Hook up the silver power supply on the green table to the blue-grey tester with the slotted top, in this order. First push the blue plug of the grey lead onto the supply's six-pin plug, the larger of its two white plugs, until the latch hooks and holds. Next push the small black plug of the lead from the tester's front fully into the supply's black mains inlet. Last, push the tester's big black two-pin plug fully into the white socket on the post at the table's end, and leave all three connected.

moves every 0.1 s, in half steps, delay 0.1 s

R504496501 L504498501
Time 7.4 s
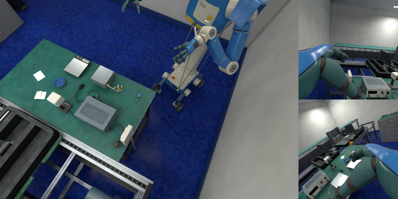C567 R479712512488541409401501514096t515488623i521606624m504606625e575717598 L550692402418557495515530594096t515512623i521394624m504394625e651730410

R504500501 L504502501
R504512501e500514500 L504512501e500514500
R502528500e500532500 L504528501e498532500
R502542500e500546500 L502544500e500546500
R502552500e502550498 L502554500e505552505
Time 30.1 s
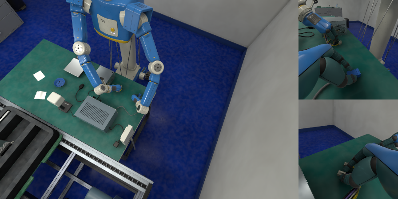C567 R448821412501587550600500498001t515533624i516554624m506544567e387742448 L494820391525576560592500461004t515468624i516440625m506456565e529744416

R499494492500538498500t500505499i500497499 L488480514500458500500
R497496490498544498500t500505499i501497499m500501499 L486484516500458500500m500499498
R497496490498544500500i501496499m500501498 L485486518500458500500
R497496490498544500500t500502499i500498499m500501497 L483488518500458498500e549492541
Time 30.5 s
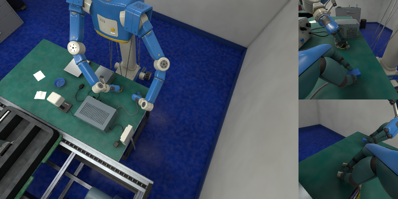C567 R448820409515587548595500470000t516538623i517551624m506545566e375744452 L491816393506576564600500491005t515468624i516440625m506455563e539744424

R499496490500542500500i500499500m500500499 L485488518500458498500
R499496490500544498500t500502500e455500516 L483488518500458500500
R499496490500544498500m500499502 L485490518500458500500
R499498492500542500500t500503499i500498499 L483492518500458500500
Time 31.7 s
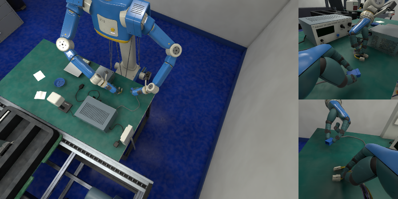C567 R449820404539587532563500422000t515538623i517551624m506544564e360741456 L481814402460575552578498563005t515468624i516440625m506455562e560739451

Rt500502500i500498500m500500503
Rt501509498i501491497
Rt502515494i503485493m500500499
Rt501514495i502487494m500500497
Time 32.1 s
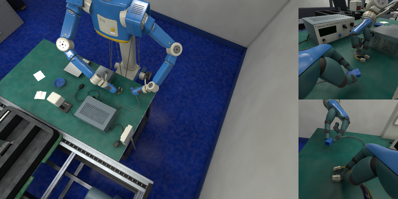C567 R449820404539587532563500422000t516539623i517550624m506544567e360741456 L481814402459576551577499564005t515468624i516440625m506455562e560739452

Rt500506498i500494498
R500492502500492500500t500502499i498497499m500499500
R499488504500482500500t500495500i499507501m500500502
R499486506500472500500t500488501i498515501m500499509
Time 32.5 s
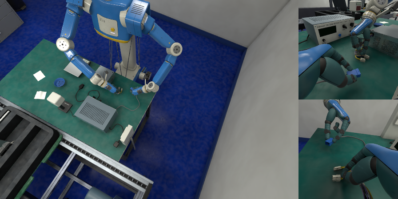C567 R449820404537587533565500424000t515539623i518550625m506544565e360742456 L481814402459576551577499564005t515468624i516440625m506455562e560739452

R499488508500464500500t500487501i498517501m500500509
R499490508500462500500i498512501m500500505
R501492506500462498500t500496500m500500502
R499496506500462500500t500499500m500500501
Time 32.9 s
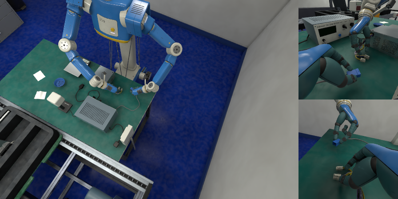C567 R449818405529587540581500441013t515527624i516567626m506544573e366744455 L481814402459576551577499564005t515468624i516440625m506455562e560739452

R501498508500460500500
R501504508500468500500
R501510508500478500500
R499514508500490500500
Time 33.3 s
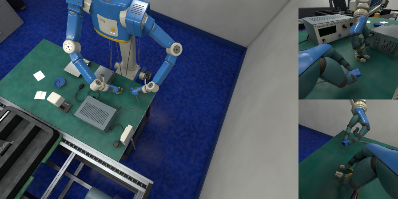C567 R449819407519586547593500462014t515526624i515568626m506543574e374744452 L481814402459576551577499564005t515468624i516440625m506455562e560739452

R499516506
R499512504
hold
Rt500501501
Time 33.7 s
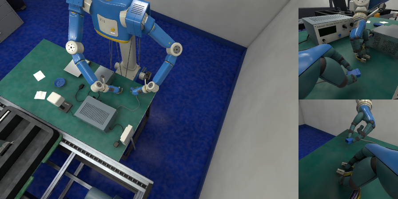C567 R449822407518586547593500464014t515526624i515567626m506543574e376745452 L481814402459576551577499564005t515468624i516440625m506455562e560739452

hold
Lt503481494
Ri500500499
Rt500504499i500497499
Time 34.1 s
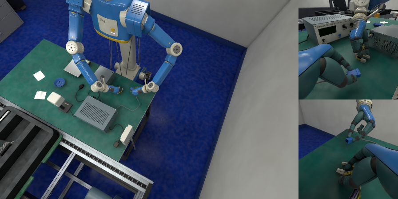C567 R449822407518586547593500464013t515527625i515567626m506544574e376745452 L481814402459576551577499564005t515468624i516440625m506455562e560739452

R501498506498496500500t500506499i500495500
R503498508500490500500i500498501
R503498508500490500500t500504500i500497500
R501496504500494500500t500503500i501495500
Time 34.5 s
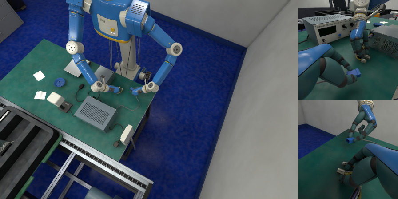C567 R449822408516586547594500467006t515532624i515564626m506544574e378745452 L481814402459576551577499564005t515468624i516440625m506455562e560739452

R500498502t500498500
Ri501496500
Rt500502500i500499500
Rt500508499i500494498m500500498
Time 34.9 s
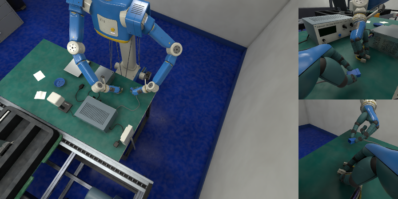C567 R449822408516587547595500469005t515531624i516559626m506544574e378745452 L481814402459576551577499564005t515468624i516440625m506455562e560739452

Rt501510498i501492497m500500497
Rt500509498i501491497m500500497
Rm500500497
Rm500500497
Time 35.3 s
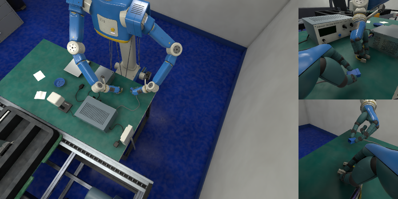C567 R449822408516587547595500469002t515533625i516558625m506544571e378745452 L481814402459576551577499564005t515468624i516440625m506455562e560739452

Rm500500497
Rt500509497m500500497
hold
Rm500500497
Le504482482
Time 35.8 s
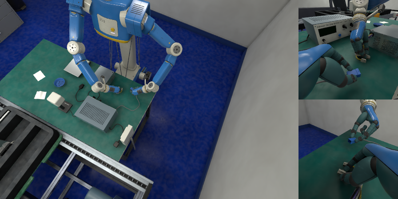C567 R449822408516587547595500469002t515533624i516558625m507544567e378745452 L481814402459576551577499564005t515468624i516440625m506455562e560739452

Rm500500497 Le508468469
Le509460461
R500496502 L498496502500496500500e508468473
R500494502m500501498 L493496509500482500500e512482504
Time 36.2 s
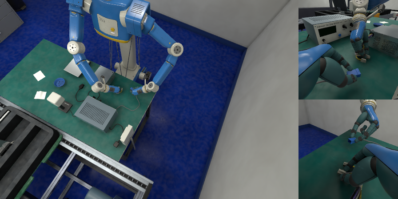C567 R449822408516587548595500469002t515533624i516558625m507544564e378745452 L481814402459576551576498565005t515468624i516440625m506455562e561733446

R500492502 L487498518500468500500e518488529
R498490502500506500500 L484500526500458500500e521488539
R498490500500514500500 L483498524500456500500
R498492500500520500500e471496506 L483498524500454500500
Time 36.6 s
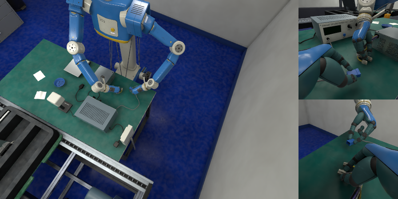C567 R449821408517587547594500466003t515534624i516558625m507545563e376745452 L478814404449575542562498578005t515468624i516440625m506455562e565730451

R498494498500522500500 L481500524500456500500
R496496497500522500500 L481502524500456500500
R498496498500522500500 L481500524500456500500
R498498500498522500500 L481500522500456502500
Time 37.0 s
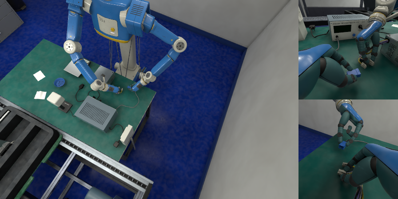C567 R449821407523587545588500453002t514534624i516558625m507545563e370745454 L475815408439575526537498593005t515468624i516440625m506455562e567725450

R498498498498524500500 L481500522500456500500e496502487
R498498498500524498500 L481502524500456500500e493524507
R500496498500524498500 L480504526500456500500t504481493i503517494
R500496500500524500500 L482504526500458500500
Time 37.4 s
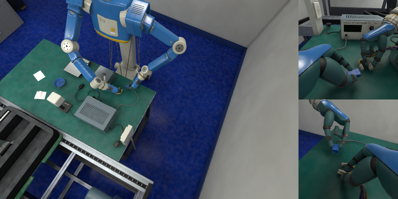C567 R450821406530586540580500440002t514534624i516558625m507545563e366745456 L471815411434575507508497600005t515468624i516440625m506455562e566728450

R498496500498522500500 L480504526500456500500
L479502523500456500500
L477504523500456500500e474568559
L477504523500458500500e469570566
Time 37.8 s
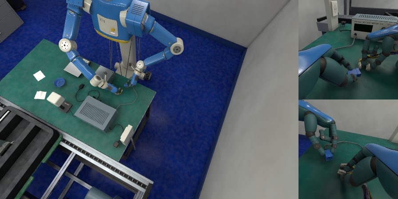C567 R450821405535587536573499431002t514534624i516558625m507545563e363745457 L467816415434575489480497598004t517467624i517439626m506455562e562739458

Rt503508498 L479506523500456500500
L479506521500456500500t502483494i501519493
L477506519500456502500
L476508511500458500500
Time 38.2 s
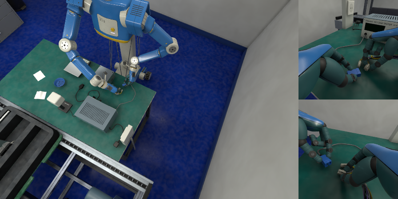C567 R450821405535587536573499432002t514534624i516558625m507545563e363745457 L463818418440575471453496588004t517467624i515439626m506455562e554752471

R500496502500502500500 L476508501500458500500
L475506490500462500500
L480506487500470500500
L487502490498482500500
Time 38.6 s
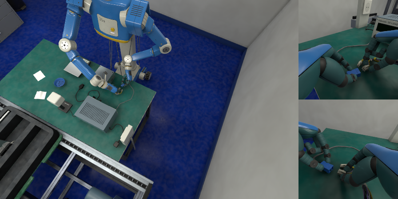C567 R450821406535587536572500431002t515534624i516558625m507545563e363744457 L459820417449574457431496573004t517467624i515439626m506455562e542762478

hold
hold
hold
hold
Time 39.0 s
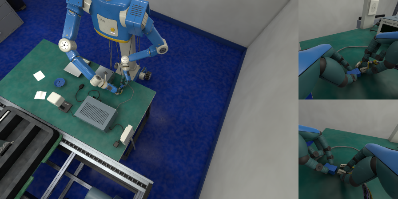C567 R450821405535587536572500431002t515534624i516558625m507545563e363744457 L459820416452574453428496569004t517467624i515439626m506455562e540763478

hold
R498498502 L498498502
R498498500
hold
Lt501483494
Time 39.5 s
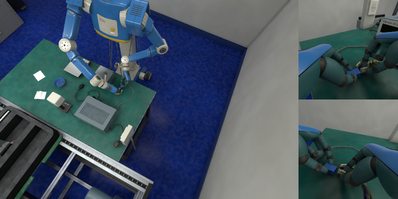C567 R450821405535587536572500431002t515534624i516558625m507545563e363745457 L458820416452574453428496569004t517467624i515439626m506455562e540764478

hold
hold
L498496498501502494500
L497494495502504488500
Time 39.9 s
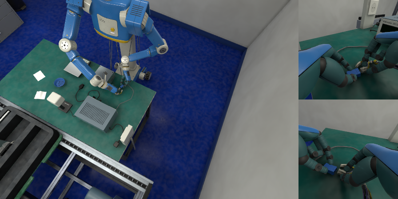C567 R450821405535587536572500431002t515534624i516558625m507545563e363745457 L458820415452575454428497569004t516467624i515439626m506455562e540764478

L497492494502506484500
R498498502 L497494494502506484500
L497496494
L495496495
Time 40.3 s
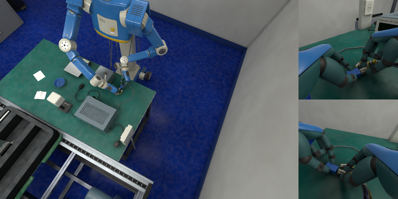C567 R450821405535587536572500431002t515534624i516558625m507545563e363745457 L458820414458580457430502572004t516467624i515439626m506455562e538765476

L496496499
hold
L498496502
L496496501t500483494i503520492
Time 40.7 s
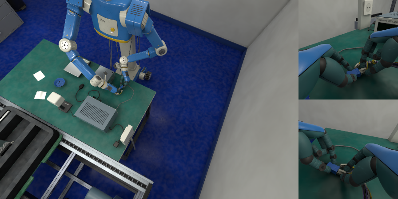C567 R450821405535587536572500431002t515534624i516558625m507545563e363745457 L458820414458580457430502572004t516467624i515439626m506455562e538765475

L496494501
L495494503500498498500
L494494501503496494500
L494494501507490491500
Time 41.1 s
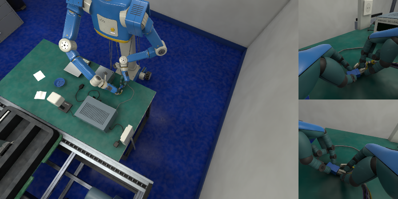C567 R450821405535587536572500431002t515534624i516558625m507545563e363745457 L457819414460581457429503571004t515467624i515440626m506455562e537766476

L492494501510488487500
L492494501512484486500
L492494499512484486500
L494496499510486487500
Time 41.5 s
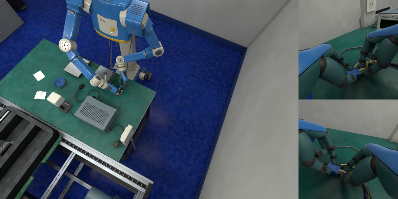C567 R450821405535587536572500431002t515534624i516558625m507545563e363745457 L456819413471587460423504564004t515467624i515440626m506455562e529770476

L496496499507492491500
hold
hold
hold
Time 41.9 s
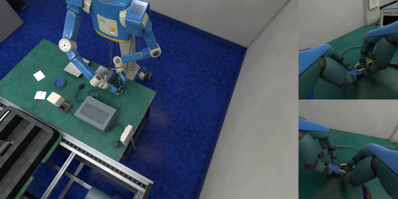C567 R450821405535587536572500431002t515534624i516558625m507545563e363745457 L456819413475589462421505562004t515467624i515440626m506455562e526771476

R499496504t503512497i502490497 L500498502498498500500t503477492i505525490
Rt503513496 L498498502498496500500t503476491i505526489
R499496504 L496498501498494500500t503475490
R501496504t502511496i501488496 L494498499500494500500
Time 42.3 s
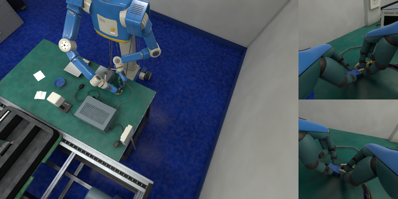C567 R450821405535587536572500431001t515535624i516559626m507545563e363745457 L456819413476589460420505560004t515467624i516440626m506455562e525771476

L494498499500494500500
R503496505 L494498499500494500500
Rt504514496i503486495 L496498499498494500500
R503496506t504516495i503483494 L494498497498494500500
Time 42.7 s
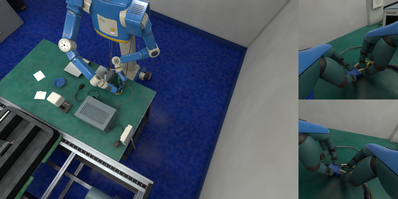C567 R450821405535587536572500431001t514535624i516558626m507545563e362744457 L455819413478589460418506557004t514467624i515440626m506455562e522772476

Rt505519493i504481492 L494498497498494500500
R505496507t505521492i503478491 L492498497498494500500
Rt505523491i503476489 Le485504508
Rt502518492
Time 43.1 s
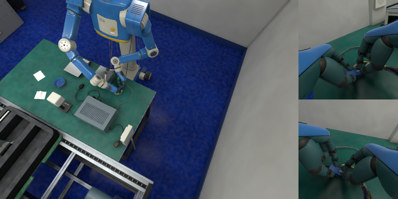C567 R450820405535587535572499431000t516541622i522554625m507545563e362744457 L455819413480589458416506553004t514467624i515440626m506455562e520773477

Ri498480489 L498496498500500500500
hold
hold
hold
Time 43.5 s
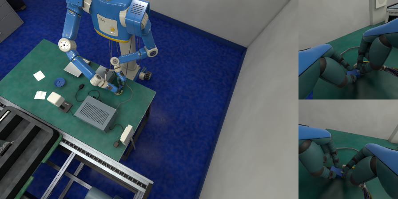C567 R450820406535587536572499431000t512542622i517553624m507545563e362744457 L455820412480589459416506553004t514467624i515440626m506455562e519773478

R498500502500494500500t505515493i503482491m500500501 L498498500
R496496501500490500500t504505498i501492496m500498503 L498498502t505475490i505526488
R498496500500488500500t503492501i499506500m500497507
R498496500500490500500t503487502i499511501m499499510 L500498502
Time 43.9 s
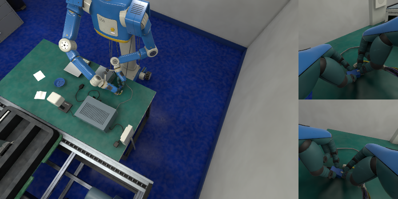C567 R450820406533587537575499434000t513541622i517554624m507543566e363745457 L454820412480589458416506553004t515467624i516440626m506455562e519773478

R500498500500486500500t502486503i498513502
R498500500502482502500t501491502i499508501 L502500502
R500502502t500497501m500501502 L502502502
R500504500500494500500m500500501
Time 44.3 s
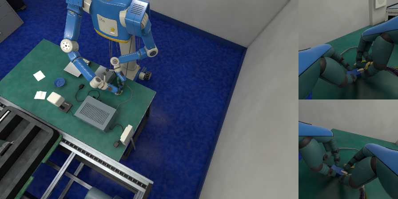C567 R449820406529587541581500442012t515528624i515565625m506544574e367745455 L455820412480589458416506553004t516467624i516440625m506455562e519773478

R500506502 L500500502
R500506502
hold
hold
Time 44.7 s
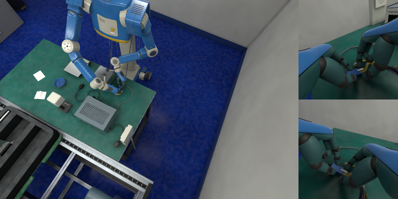C567 R450822406529586541582500442011t515528625i515565625m506544574e368746456 L455820412480589458416506553004t516467624i516440625m506455562e519773478

L500498502
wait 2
R500498498t500506500i500496501 Lt502477492i504524490
R501498494 Lt502479493i504522491
Rt500506500i500495500 Lt502480493
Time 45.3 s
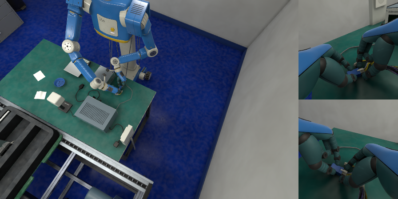C567 R450822405529586541582500442007t515532625i515563626m506543574e369746455 L455820412480589458416506553004t516467624i519440626m506455562e519773478

R500498498t500501500i501493500 Li501521491
Ri501493499 Lt502481493
Ri501493499 Li500520492
Rt500504499i500497499 Lt502482494
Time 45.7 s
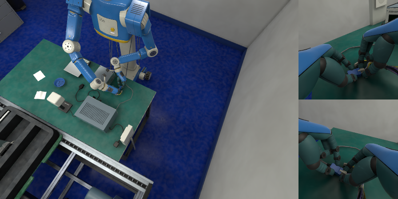C567 R450822405529586541582500442004t515531625i516557626m506543574e369746455 L455820412480589458416506553004t516467624i520440626m506455562e519773478

Rt500511497i501492497m500500499
Rt501518494i502486494m500500497
Rt501522493i503482493 Li500519492
Rm500500497 L501498504
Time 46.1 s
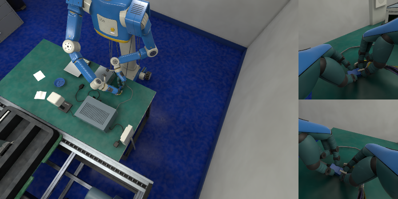C567 R450822405529586541582500442001t516533624i516556625m506544572e369746455 L455820412480589458416506553005t516468624i518440626m506455562e519773478

Rt501520493m500500497 L501498506
R498496500m500500497 L503498508
Rt502518493i504481492m500500497 L503496508t503481493i503518493
hold
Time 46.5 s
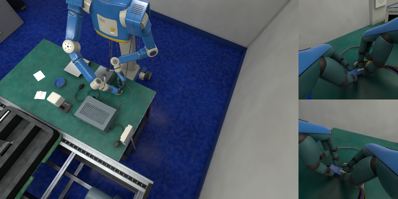C567 R450822405529586541582500442001t516534624i518557626m506544569e369746455 L455820413480589458416506554005t516468625i516441625m506455562e519773478

Ri502481492m500500497
Lt501483495i502514495
Ri496481491m500500497 Lt501481493i503516494
Lt501480493
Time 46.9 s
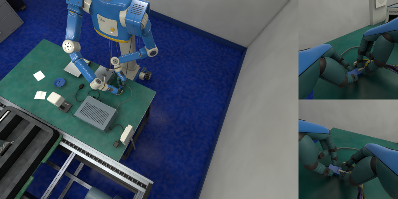C567 R450822405529586541582500442000t517535624i520556626m506544565e369746455 L455820413480589458416506553005t517469625i516441625m506455562e520773478

Rm500501498 Lt500490497i501509497
L500498502t500501500i499500500
R498498500 L498492502t500502500i499498500
L499482504t500503500i499496500
